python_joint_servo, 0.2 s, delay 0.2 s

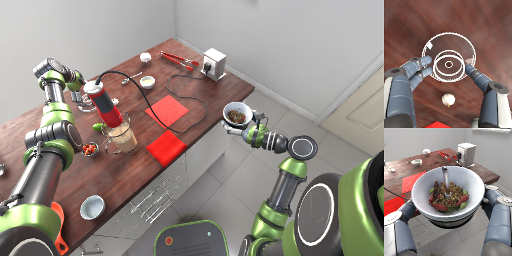R joints 34 -13 138 77 -99 47, 478 -241 157, 91 23 -35, 25 -97 0, 99, tips 0 -58 145, 12 59 147, -12 58 147. L joints 19 56 40 23 -62 143, 793 421 39, 0 0 -100, 97 -23 0, 60, tips 0 39 146, 12 -38 146, -12 -38 147. Torso joints 633. Base. Head -9 56. Camera 104 -10 696, 55 -8 -83, -15 -99 0
right.servo_j([0.591, -0.232, 2.413, 1.346, -1.725, 0.827])
right.gripper.move(0.099)
right.move_thumb(0.000, -0.058, 0.145)
right.move_index(0.012, 0.059, 0.147)
right.move_middle(-0.012, 0.058, 0.147)
left.servo_j([0.326, 0.979, 0.695, 0.398, -1.086, 2.501])
left.gripper.move(0.060)
left.move_thumb(0.000, 0.039, 0.146)
left.move_index(0.012, -0.038, 0.146)
left.move_middle(-0.012, -0.038, 0.147)
torso.move(0.633)
base.move(0.000, 0.000, 0.000)
head.move(-0.149, 0.979)

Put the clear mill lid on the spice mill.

right.servo_j([0.591, -0.232, 2.414, 1.346, -1.726, 0.827])
right.gripper.move(0.084)
right.move_thumb(0.000, -0.027, 0.145)
right.move_index(0.012, 0.034, 0.148)
right.move_middle(-0.012, 0.037, 0.148)
left.servo_j([0.320, 1.008, 0.642, 0.400, -1.063, 2.495])
left.gripper.move(0.036)
left.move_thumb(0.000, 0.032, 0.146)
left.move_index(0.012, -0.031, 0.146)
left.move_middle(-0.012, -0.030, 0.147)
